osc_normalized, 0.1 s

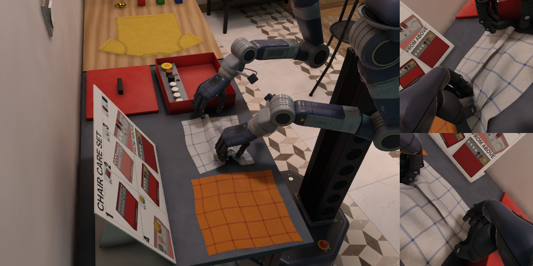R 379 -88 821, 4 0 -100, 95 31 4, 50, tips 15 14 124, 21 79 126, 4 79 125, -12 80 121, -28 82 110. L 350 95 801, 4 0 -100, -94 35 -4, 26, tips 15 -26 124, 22 -66 127, 4 -68 127, -14 -69 123, -30 -72 111. Base. Camera 631 851 1633, -16 -71 -69, -98 20 3

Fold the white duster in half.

[-0.001, 0.000, 0.005, 0.000, 0.000, 0.000, -0.04, 0.000, 0.000, 0.000, 0.000, 0.000, 0.000, 0.000, 0.000, 0.000, 0.000, 0.000, 0.000, 0.000, 0.000, 0.000, 0.000, 0.000, 0.008, 0.000, 0.000, 0.000, -0.05, 0.000, 0.000, 0.000, -0.005, -0.012, -0.003, 0.000, -0.011, -0.006, 0.002, -0.018, -0.004, 0.000, 0.000, 0.000, 0.000, 0.000, 0.000]
